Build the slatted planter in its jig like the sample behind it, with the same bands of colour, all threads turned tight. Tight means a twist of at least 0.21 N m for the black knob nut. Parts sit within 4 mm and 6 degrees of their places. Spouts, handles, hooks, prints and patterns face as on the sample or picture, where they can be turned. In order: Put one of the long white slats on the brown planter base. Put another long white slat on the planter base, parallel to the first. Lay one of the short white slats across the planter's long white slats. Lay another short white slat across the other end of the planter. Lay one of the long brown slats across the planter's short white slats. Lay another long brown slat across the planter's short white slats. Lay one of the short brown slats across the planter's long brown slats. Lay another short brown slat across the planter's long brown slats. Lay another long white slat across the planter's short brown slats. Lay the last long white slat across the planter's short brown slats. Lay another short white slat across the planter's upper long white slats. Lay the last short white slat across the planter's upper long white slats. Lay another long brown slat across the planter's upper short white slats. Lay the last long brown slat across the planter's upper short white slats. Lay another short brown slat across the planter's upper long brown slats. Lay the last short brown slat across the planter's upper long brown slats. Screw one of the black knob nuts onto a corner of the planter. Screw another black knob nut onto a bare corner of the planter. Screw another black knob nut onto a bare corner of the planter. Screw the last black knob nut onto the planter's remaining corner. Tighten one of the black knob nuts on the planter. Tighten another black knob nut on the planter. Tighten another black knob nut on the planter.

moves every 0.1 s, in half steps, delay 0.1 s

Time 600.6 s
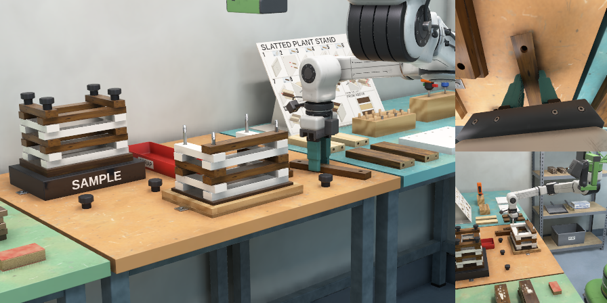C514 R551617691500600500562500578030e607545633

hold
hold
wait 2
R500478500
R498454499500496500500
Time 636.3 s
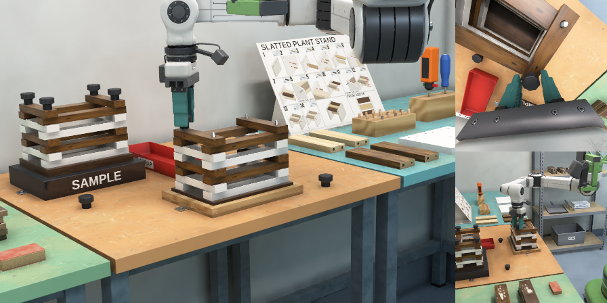C514 R474577639500600500480500402038e556521647

hold
hold
hold
R500500500500508500500
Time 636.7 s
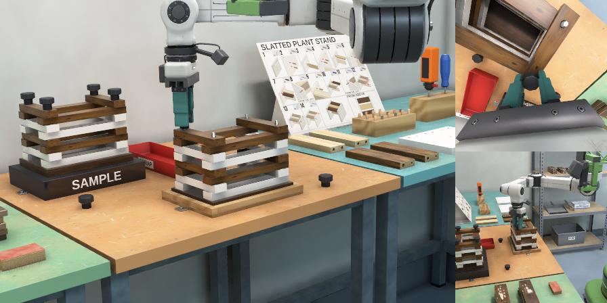C514 R474577639500600500480500402030e556521647

R500500500500548500500
R500500500500590500500
R500500500500612500500e502506501
R500500500500616500500
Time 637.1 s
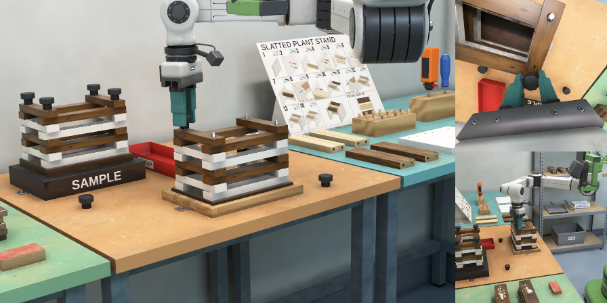C514 R474577639500600500450500413030e556520647

R500500500500616500500
R500500500500616500500
R500500500500616500500
R500500500500618500500
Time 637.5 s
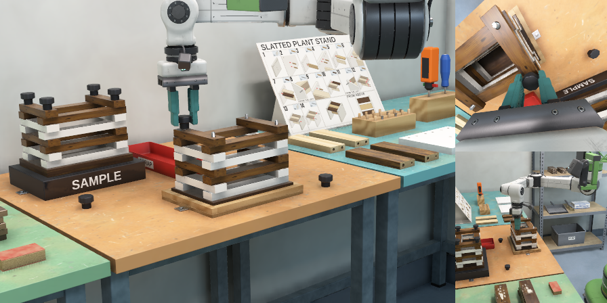C514 R474577639500600500402500478030e556521647

R500498500500618500500
R500498500500618500500
R500498500500616500500
R500498500500616500500
